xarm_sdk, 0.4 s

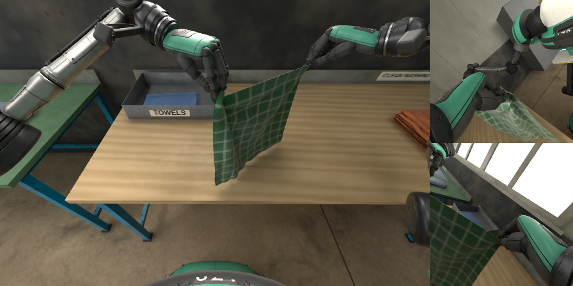R 566 -258 372, 33 39 -86, 68 53 50, 0, tips 12 48 124, 23 50 126, 1 51 126, -13 47 121, -28 49 110. L 421 1 377, -21 -42 -88, 41 78 -47, 0, tips 14 -49 123, 22 -52 126, 6 -50 125, -13 -47 122, -27 -49 109. Base. Head 0 45. Camera 107 0 569, 67 0 -74, 0 -100 0
right.set_servo_cartesian([566.4, -258.5, 371.6, 149.9, -5.1, 130.9])
right.set_gripper_position(0)
right.move_thumb(12.3, 47.6, 124.1)
right.move_index(22.7, 50.5, 125.8)
right.move_middle(1.2, 50.8, 126.5)
right.move_ring(-12.6, 47.0, 121.4)
right.move_little(-27.9, 49.3, 109.6)
left.set_servo_cartesian([420.5, 0.6, 377.5, -151.8, 0.4, 152.8])
left.set_gripper_position(0)
left.move_thumb(14.2, -48.7, 123.1)
left.move_index(22.5, -51.8, 126.2)
left.move_middle(6.0, -49.5, 125.2)
left.move_ring(-12.7, -46.9, 121.8)
left.move_little(-27.2, -48.6, 108.8)
base.move(0.0, 0.0, 0.0)
head.move(0.1, 44.8)

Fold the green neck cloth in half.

right.set_servo_cartesian([573.3, -252.8, 341.5, 149.3, -5.4, 130.9])
right.set_gripper_position(4)
right.move_thumb(20.6, 85.2, 103.0)
right.move_index(17.8, 26.7, 113.6)
right.move_middle(4.5, 37.7, 118.7)
right.move_ring(-12.5, 46.6, 121.2)
right.move_little(-27.8, 50.1, 109.6)
left.set_servo_cartesian([433.1, 7.6, 352.1, -152.2, 0.1, 154.2])
left.move_thumb(20.3, -81.7, 103.0)
left.move_index(18.5, -28.4, 115.1)
left.move_middle(5.1, -39.5, 119.8)
left.move_ring(-12.6, -46.4, 121.8)
left.move_little(-27.9, -49.5, 109.7)
base.move(0.0, -0.2, 0.0)
